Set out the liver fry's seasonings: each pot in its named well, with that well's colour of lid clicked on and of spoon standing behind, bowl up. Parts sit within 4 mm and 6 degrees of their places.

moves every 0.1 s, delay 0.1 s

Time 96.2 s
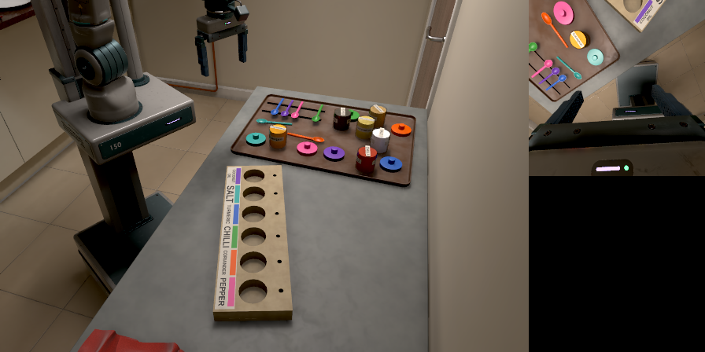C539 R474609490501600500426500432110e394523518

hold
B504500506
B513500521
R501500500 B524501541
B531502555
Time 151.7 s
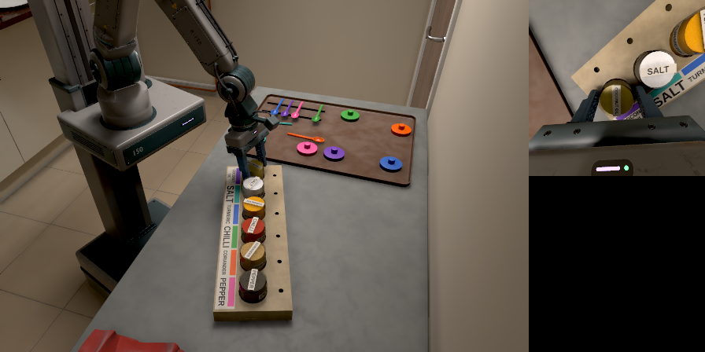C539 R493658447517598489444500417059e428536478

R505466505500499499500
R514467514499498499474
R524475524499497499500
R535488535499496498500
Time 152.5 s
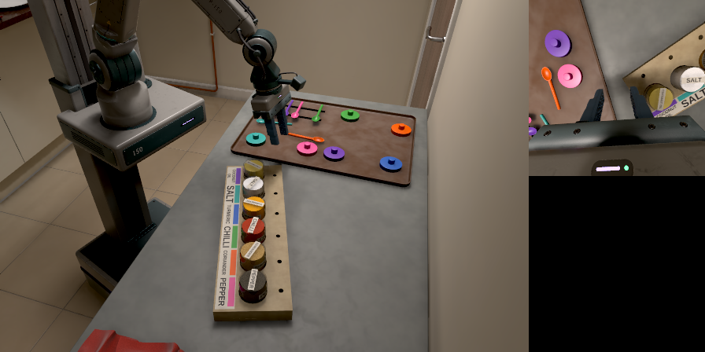C539 R511645465522597488452500412033e432534488

R542524542499494496500e537518508
R533525534499496497500e533518507
R520524520e525515505
R508517509500499499500e514509504
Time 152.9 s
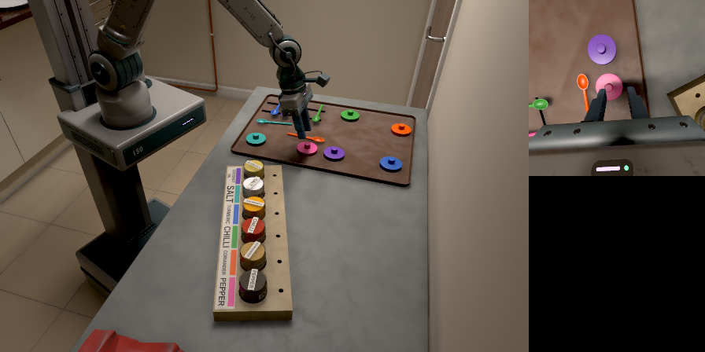C539 R529656483527596488460500409033e449542492

hold
hold
hold
R500506499
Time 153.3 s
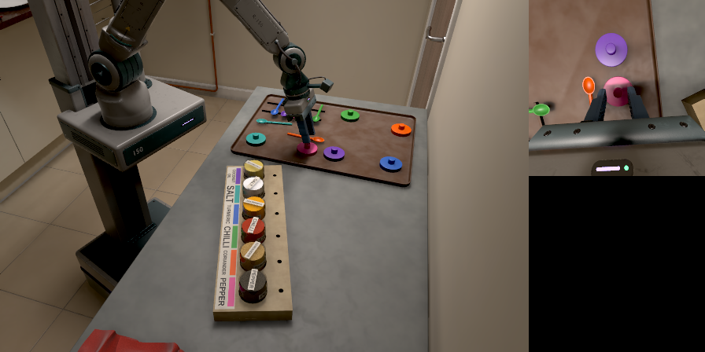C539 R530659484528595489460501408033e450543492

R500512499
R499515499
R499514500
R500510500
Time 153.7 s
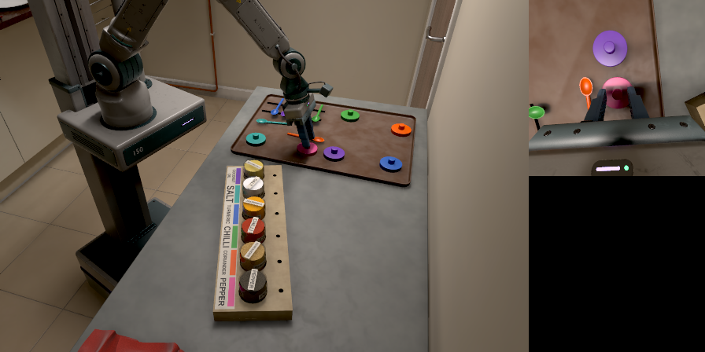C539 R530663484528595489460501408033e453545492

R500506500
R500502500
hold
hold
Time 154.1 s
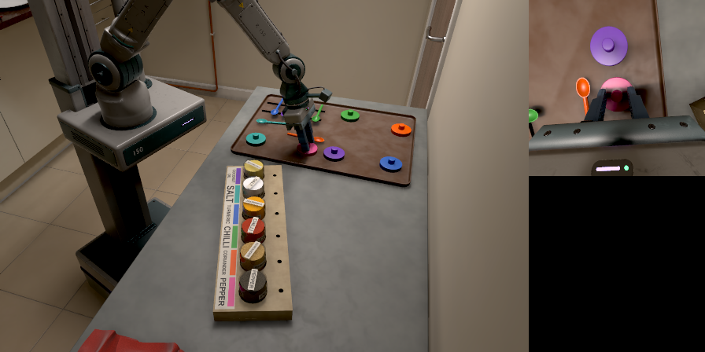C539 R530666484528595489460501408033e454546493

R500500500500500500467
hold
hold
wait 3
R499491498
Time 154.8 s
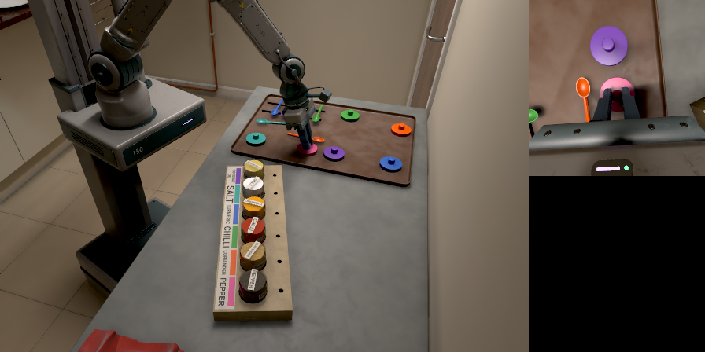C539 R530666484528595489460501408016e454546493

R498481493
R492474475
R487474455
R483478440
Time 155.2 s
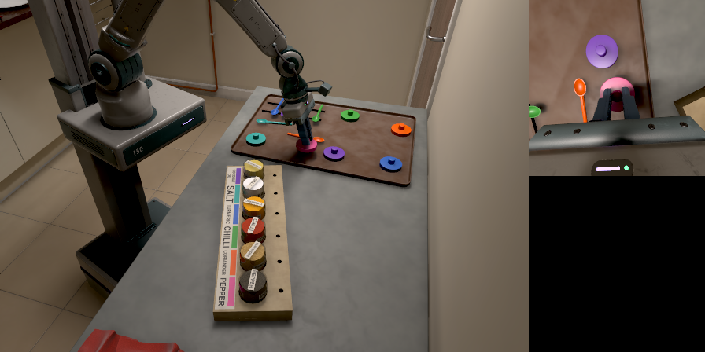C539 R527657475528595488460500408016e447542488

R481483435
R480488434
R480491434
R481492434500499500500
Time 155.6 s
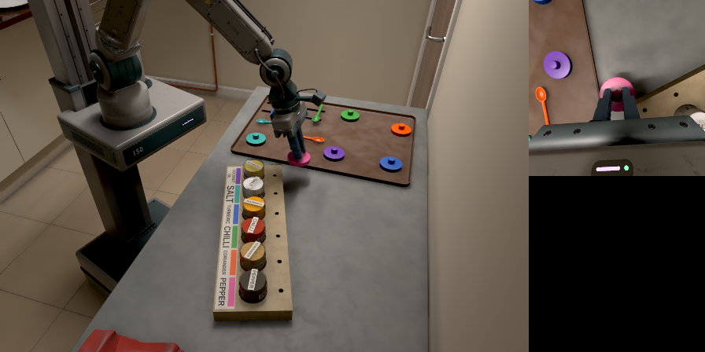C539 R519651448528595488460500408016e437541474

R481492433e479510465
R481492433e479512466
R480492433e481513468
R481492434e483515470
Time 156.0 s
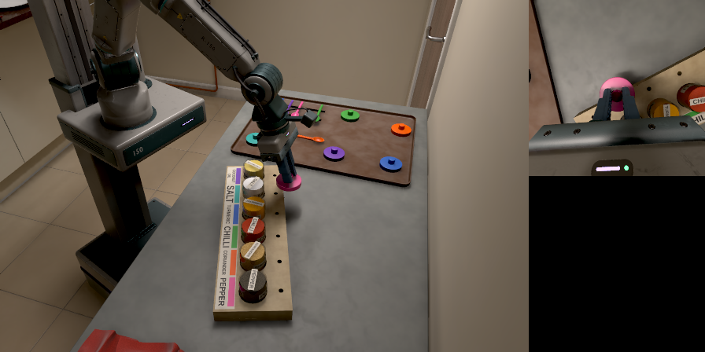C539 R511648421527596489461500408016e428546461

R481492433
R481493433
R480492433
R481493434
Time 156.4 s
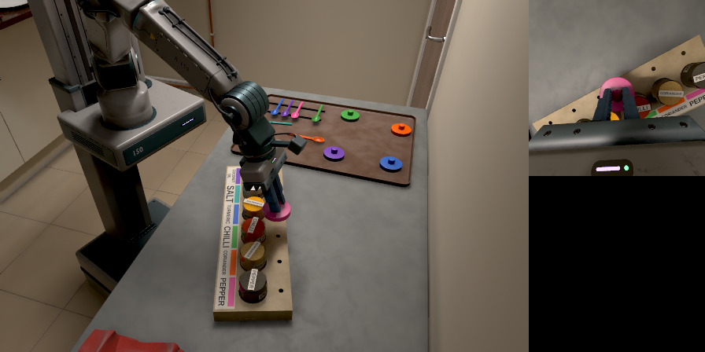C539 R504645397527596489461500408016e424552452

R481495434500499500500
R482500435
R482505439
R487511456
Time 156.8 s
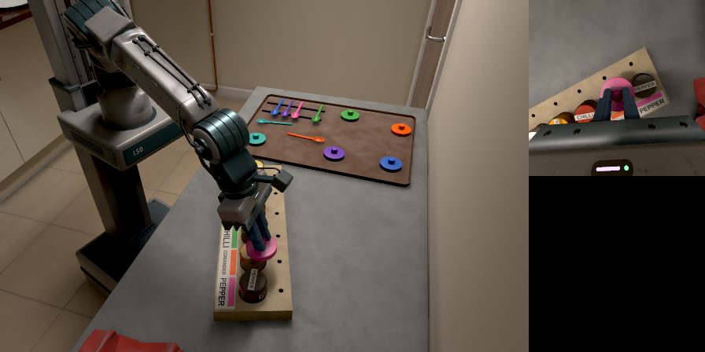C539 R495644368527596490462501407016e422568437

R493514475
R498509490
R500503497
hold
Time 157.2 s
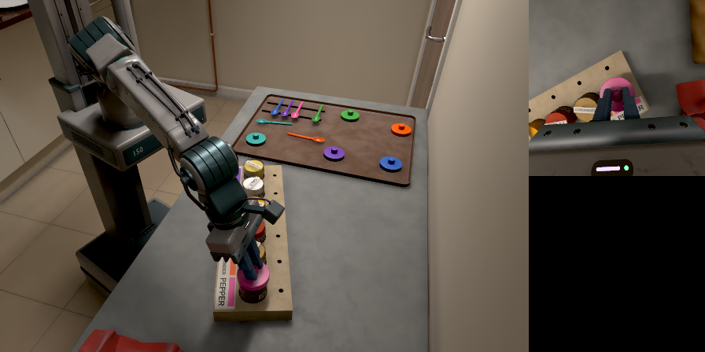C539 R493648361527596489462500408016e423575434

hold
hold
hold
R500500501
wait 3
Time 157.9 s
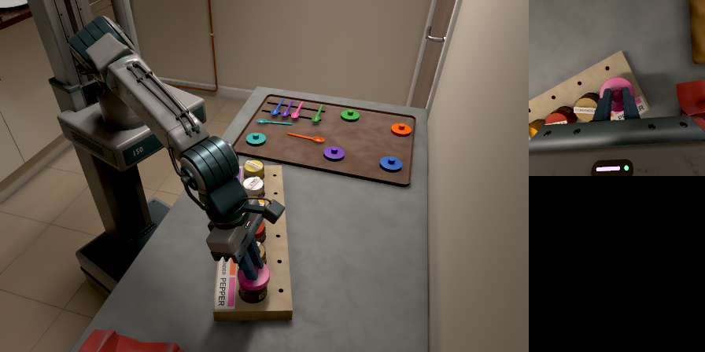C539 R493648361527596489462500408016e423574434

R500501500
R500503500
R500506500
R500509500
R500510500
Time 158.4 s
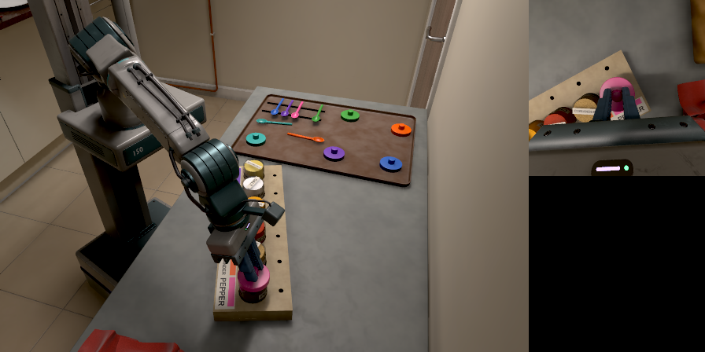C539 R493650361527596489462500408016e423575434

R500511501
R501511500500500500500
R500513501
R500514500
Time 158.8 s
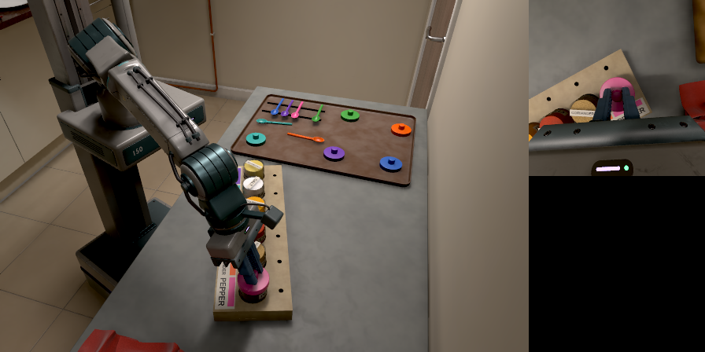C539 R493652361528595488462500408016e422575433

hold
hold
R501508501
R501503501501500501514
R501501501
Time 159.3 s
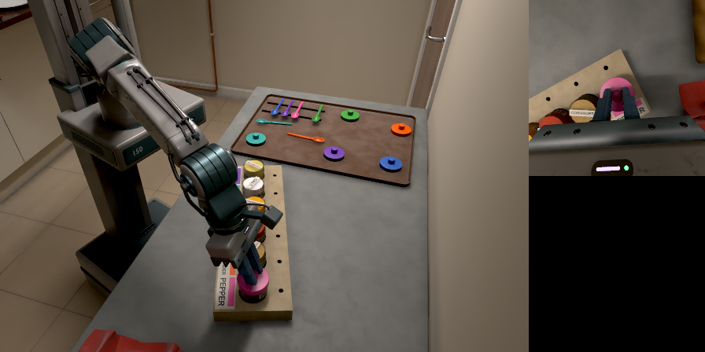C539 R493652361528595488462500408030e422575434

R501500500
hold
R501499500
R501491501
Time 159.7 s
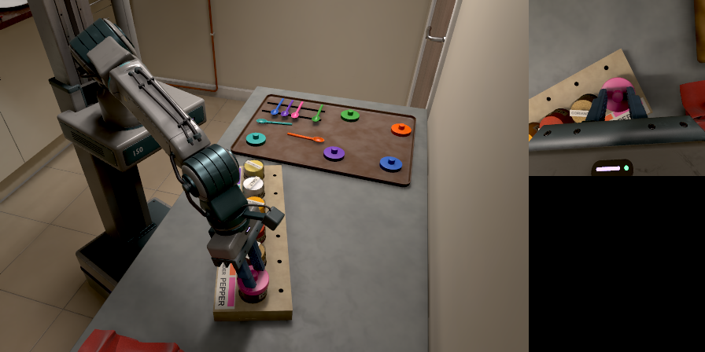C539 R493652361527596489462500408030e423575434

R503481504
R514475518499499499500e500483509
R527476535499498499503
R536484549499497498500
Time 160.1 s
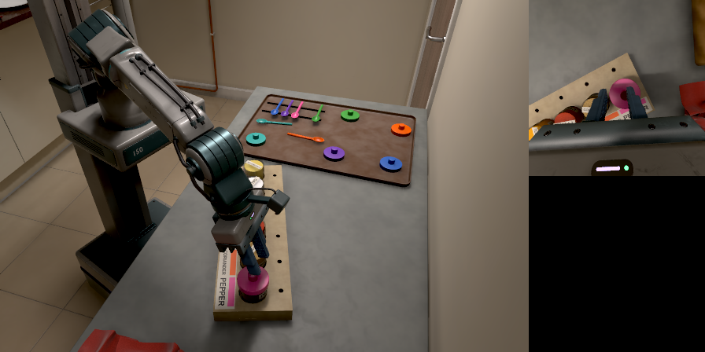C539 R499644368528595488463500407033e423569437

R540493555499497498500
R541501556500497498500
R541504556500496497500
R541505556499496497500
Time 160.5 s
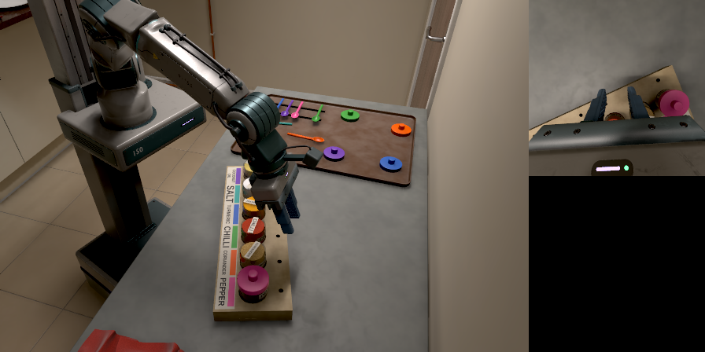C539 R516643390532594489467500406033e429561446

R541505556499496497500
R542506555499495496500
R541506554499495496500e519496516
R540506555499495496500e521498516
